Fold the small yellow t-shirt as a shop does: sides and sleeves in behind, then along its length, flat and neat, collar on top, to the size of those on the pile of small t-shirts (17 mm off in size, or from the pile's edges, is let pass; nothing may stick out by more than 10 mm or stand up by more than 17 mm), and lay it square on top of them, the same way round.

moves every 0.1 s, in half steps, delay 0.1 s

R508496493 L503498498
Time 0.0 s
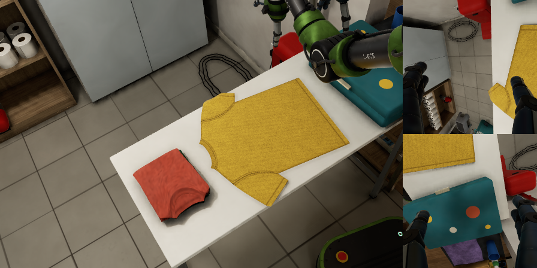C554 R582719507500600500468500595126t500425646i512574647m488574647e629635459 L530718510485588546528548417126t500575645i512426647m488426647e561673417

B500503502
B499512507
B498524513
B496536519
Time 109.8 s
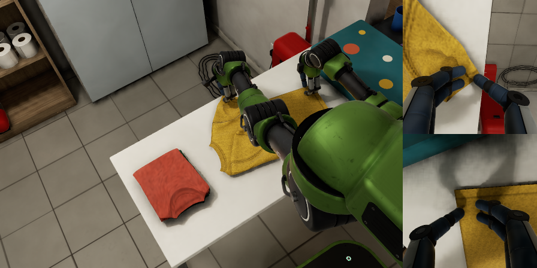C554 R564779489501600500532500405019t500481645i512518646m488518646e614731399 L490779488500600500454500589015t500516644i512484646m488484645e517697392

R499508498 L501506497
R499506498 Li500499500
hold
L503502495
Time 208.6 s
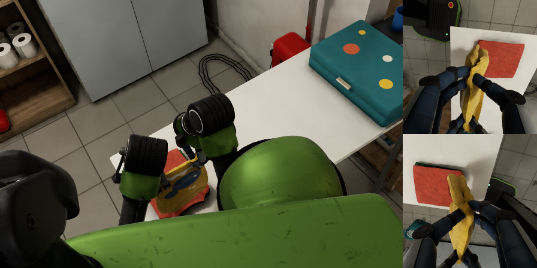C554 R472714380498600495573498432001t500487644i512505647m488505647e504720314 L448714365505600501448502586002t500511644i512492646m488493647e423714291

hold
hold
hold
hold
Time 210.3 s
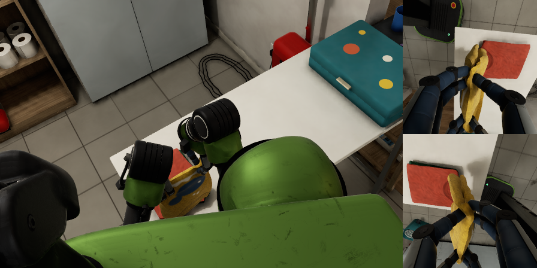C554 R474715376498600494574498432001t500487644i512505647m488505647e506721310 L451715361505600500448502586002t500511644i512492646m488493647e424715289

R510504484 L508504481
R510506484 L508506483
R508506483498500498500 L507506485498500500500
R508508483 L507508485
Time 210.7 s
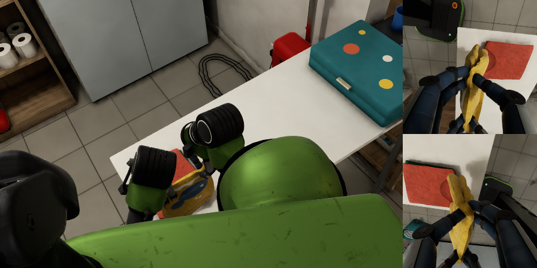C554 R476716374498600494574498432001t500487644i512505647m488505647e507721307 L452716358505600500448502586002t500511644i512492646m488493647e423716287

R508508483 L508510483
R508510483 L508512483498502498500
R510512484 L508512483
R510514484 L508514483
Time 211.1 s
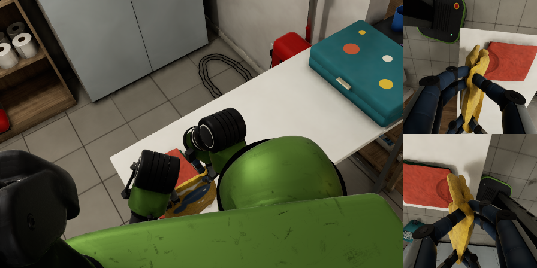C554 R478718371499600493574496432001t500487644i512505647m488505647e508722303 L453718356505600499448504586002t500511644i512492646m488493647e423716285

R507516485498500500500 L508514483
R507516487 L507516485
R504518489 L505516487
R504516491 L504516491498500500500
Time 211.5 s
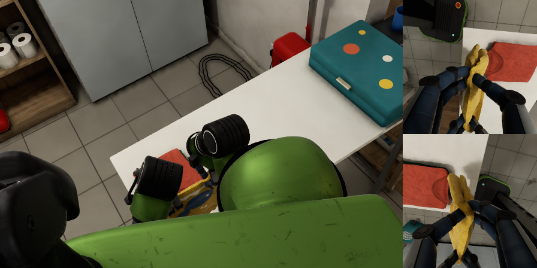C554 R479721369499600493574496433001t500487644i512505647m488505647e509722299 L455721354506600499449504586002t500511644i512492646m488493647e422717283

R502516492 L502516492
R501514494500500498500 L501514494
R501514496498500498500 L501514496498500498500
R500512498 L498514498
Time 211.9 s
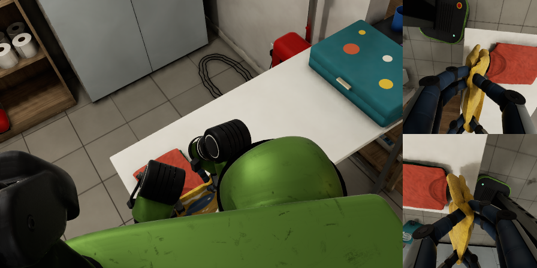C554 R480724368499600492574495433001t500487644i512505647m488505647e510722296 L456724353506600498449505586002t500511644i512492646m488493647e421718281

R498512498 L498514498
R498512498498502500500 L498512498498500500500
R498512498 L498512498
R498512498498500498500 L498512498498500498500
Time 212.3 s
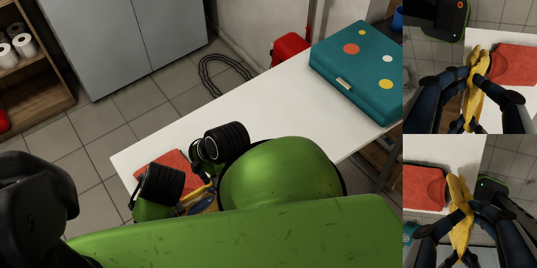C554 R480726368500600491574494433001t500487644i512505647m488505647e510722295 L456726353507600497449506586002t500511644i512492646m488493647e421718280

R498512498498500498500 L498512498498500498500
R498512498 L498510500
R498510498498500500500 L498510500498500500500
R500506500
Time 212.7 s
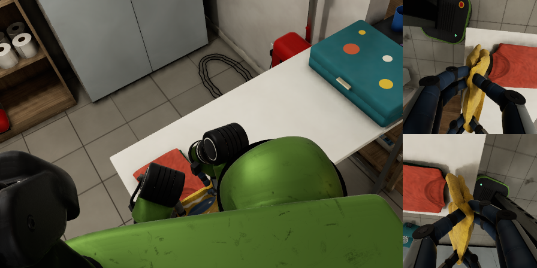C554 R480729368501599490573492432001t500487644i512505647m488505647e510722294 L456728353508600496449508585002t500511644i512492646m488493647e420718280

R500502500
hold
hold
hold
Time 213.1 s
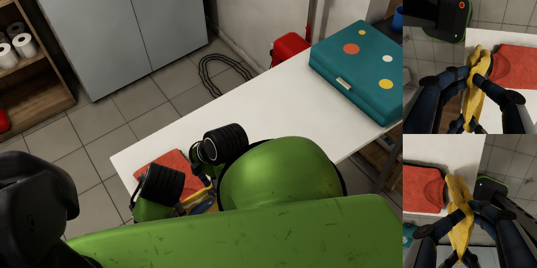C554 R480730368501599489573492433001t500487644i512505647m488505647e510722294 L456729353508600495449509585002t500511644i512492646m488493647e420718280

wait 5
R498498500 L496500499
R495498503 L495500503
R492500507 L492500507
R490500510498500498500 L490500510498500498500
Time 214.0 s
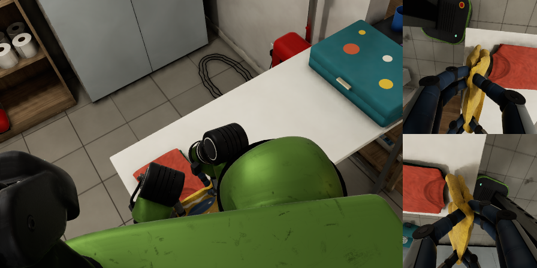C554 R480730368501599489573492433001t500487644i512505647m488505647e510722294 L455730353508600495449508585002t500511644i512492646m488493647e420718280

R487500514 L486500516
R486500517 L484500519498500498500
R483500521498502498500 L483500521
R483500523 L483502521498500500500
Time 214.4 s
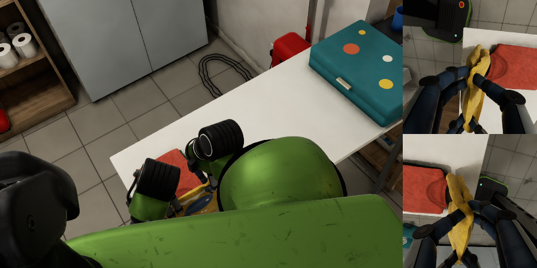C554 R478730371502599488573490433001t500487644i512505647m488505647e509722298 L453730356509599494449510585002t500511644i512492646m488493647e419718281

R481502523496500499500 L481502523498500500500
R481502523496500499500 L480502524497500497500
R481502523 L480502524
R480502524498500498500 L480502524
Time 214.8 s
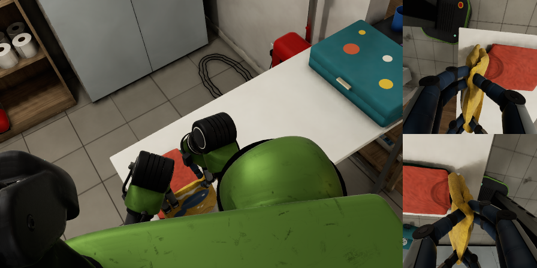C554 R475730375503599486573488433001t500487644i512505647m488505647e507722303 L450730360510599492449512585002t500511644i512492646m488493647e419717284

R482502525498500498500 L481502523498500498500
R482502525498500498500 L481504523497500497500
R483504523497500497500 L483504523
R483504523 L482504525496500499500
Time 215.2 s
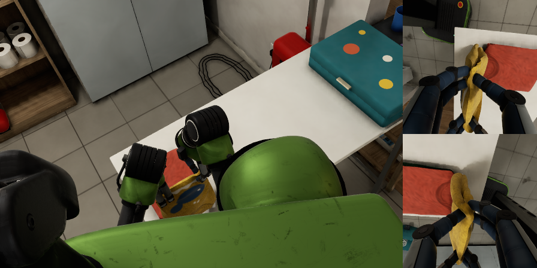C554 R472731380504599485573486433001t500487644i512505647m488505647e505721309 L447731365511599491449514585002t500511644i512492646m488493647e419717287

R483504523497500497500 L483504523497500497500
R482504525 L481504523497500497500
R483506523497500497500 L481506523497500497500
R481506523497500497500 L483506523
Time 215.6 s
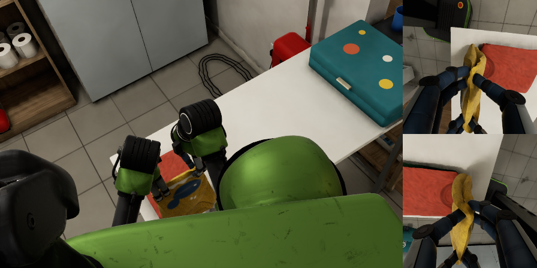C554 R469732384506598482573484433001t500487644i512505647m488505647e503720314 L444732369513598488449517584002t500511644i512492646m488493647e418716290

R483506523497500497500 L482506525497500497500
R482506525497500497500 L483506523
R485506523 L483506523497500497500
R485506521496502499500 L485506521
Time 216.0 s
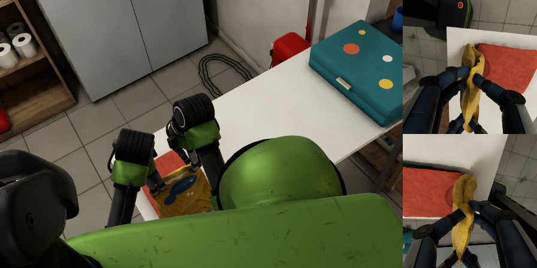C554 R466733389508598480573481434001t500487644i512505647m488505647e501719319 L442733374514598486449519584002t500511644i512492646m488493647e418714294

R486506517 L486506517498500498500
R488504516498500500500 L489504514498500498500
R492502510 L490502510
R494500507500500498500 L492502507
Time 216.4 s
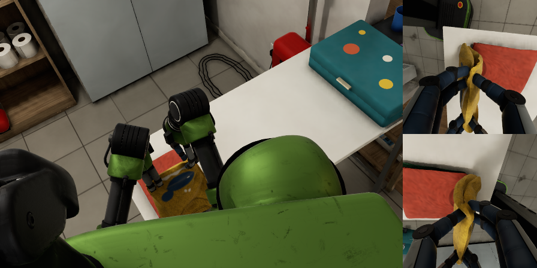C554 R464735392508597478572479434001t500487644i512505647m488505647e499718322 L439735377515598484449521584002t500511644i512492646m488493647e417713296

R495500503 L495500503
hold
R498498500500500500500
hold
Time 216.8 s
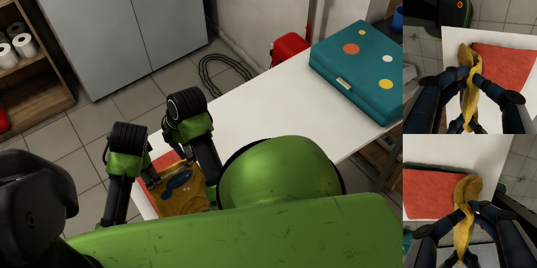C554 R463735394509597478572478434001t500487644i512505647m488505647e499718323 L439735378516597484449522584002t500511644i512492646m488493647e417713297

hold
hold
R498500500 L498498500498500500500
R496500501 L495500503
R494500507498500500500 L492500507
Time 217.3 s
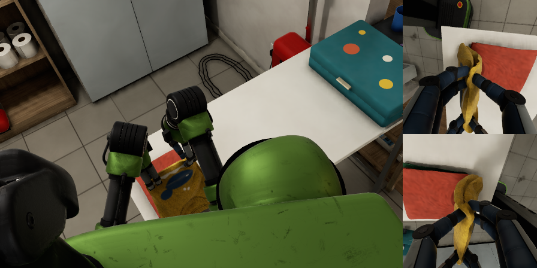C554 R463735394509597478572478434001t500487644i512505647m488505647e499717324 L439735379516597484449522583002t500511644i512492646m488493647e417713297

R492500510 L490500510498502500500
R489500514498500498500 L489500514498502498500
R486500516498500498500 L486500517498500498500
R486500517497500497500 L486502517497500497500
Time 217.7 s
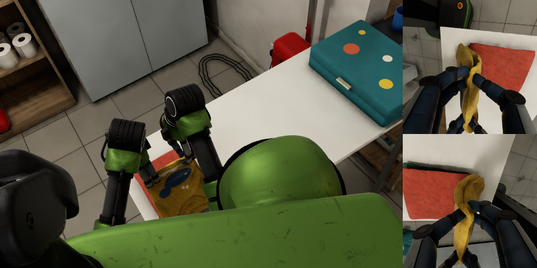C554 R461735396509597477572477435001t500487644i512505647m488505647e498717326 L437735381516597482450523583002t500511644i512492646m488493647e417712299

R486500519 L486500519
R486502519 L486502519497500497500
R486502519498500498500 L486502519
R486504519497500497500 L486504519498500498500
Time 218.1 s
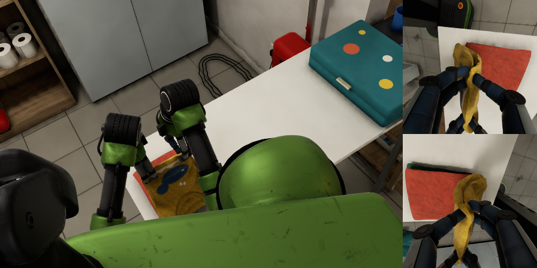C554 R459736399511596475572475435001t500487644i512505647m488505647e496715330 L435736384517597481450526583002t500511644i512492646m488493647e416711303

R486504519 L484504519498500498500
R486504519497500497500 L484506519497500497500
R486506519 L486506519
R486506519497500497500 L486506519497500497500
